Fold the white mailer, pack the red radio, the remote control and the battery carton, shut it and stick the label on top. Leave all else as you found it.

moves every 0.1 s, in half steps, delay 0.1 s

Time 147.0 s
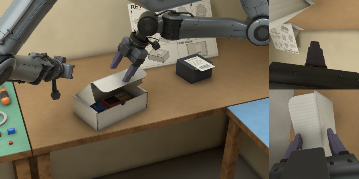C532 R492682568455589500439470573065e607630557 L447688584525558578406495534000e418615467

L562576561461560528500
L574586541461556526500
L570582523467546520500
L553564510482524511500
L534544501
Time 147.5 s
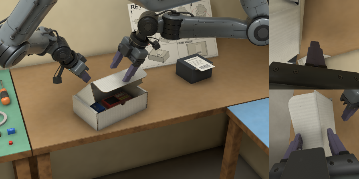C532 R492682568455589500439470573065e607630557 L464709597538584539435494576000e423622503

L523528492
L518514493500500500500
hold
L503500500
L500500500
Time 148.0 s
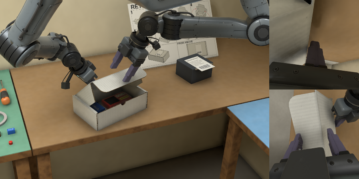C532 R492682568455589500439470573065e607630557 L468714596538585537436495577000e425624503

hold
R500504500502500501503
R497516500
R499526502503500502500
R500528500506500505500
R502528501506500505497
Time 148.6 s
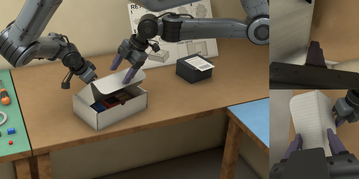C532 R492685568454589501439468572068e607630559 L468714596538585538436495577000e425624503

R499528504505502504500
R496526505505502504494
R496522505505500504500
R495518506505500504500
R494518508506500505494
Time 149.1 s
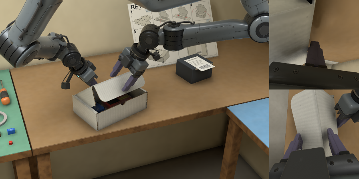C532 R491693569451587506441462571062e608630563 L468714596538585538436495577000e425624503

R492518507511500508491
R494518505518500516500
R499518502523500520500
R503520500524500521497
R504522498523500520500
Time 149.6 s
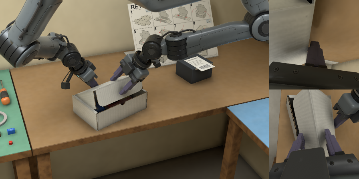C532 R491697570442580516446447565053e609630564 L468714596538585538436495577000e425624503

R504522495519500514500
R504520495514500511503
R504520495510500507500
R505516494500500500510
R506508492485500486500
